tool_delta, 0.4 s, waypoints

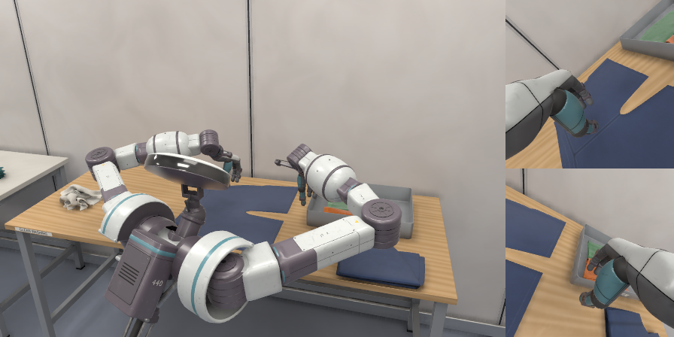R 211 837 1633, 1 100 0, 51 0 86, 57, tips 21 19 153, 30 97 154, 6 97 155. L -111 839 1811, 2 100 1, -51 2 -86, 40, tips 21 -28 153, 30 -88 155, 6 -89 155. Base. Camera 1799, -1 40 92, 100 2 0

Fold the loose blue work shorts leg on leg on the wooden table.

R538514507500500493506t500496500i500503500m500503500 L452508506500500493502t500500500i500499500m500499500 B500500500
